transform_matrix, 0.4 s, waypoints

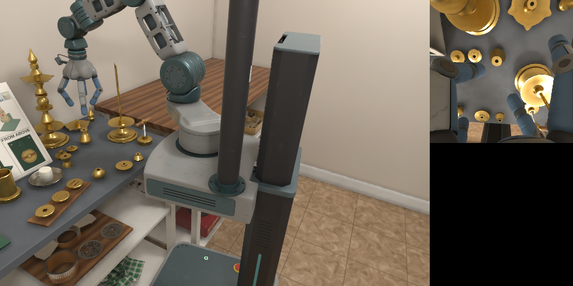R 575 -133 136, 1 1 -100, -79 -62 -2, 52, tips 0 -45 157, 97 0 156, 0 26 158, -97 0 156. Base. Camera -184 729 579, 24 -84 -49, -95 -30 6
matrix: 0.619 -0.786 0.009 0.575 -0.786 -0.618 0.014 -0.133 -0.005 -0.016 -1.000 0.136; gripper: 0.052; thumb: 0.000 -0.045 0.157; index: 0.097 0.000 0.156; middle: 0.000 0.026 0.158; ring: -0.097 0.000 0.156
base: 0.000 0.000 0.000

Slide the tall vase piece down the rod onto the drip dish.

matrix: 0.436 -0.900 -0.001 0.579 -0.900 -0.436 -0.001 -0.126 0.000 0.001 -1.000 0.067; thumb: 0.000 -0.045 0.156
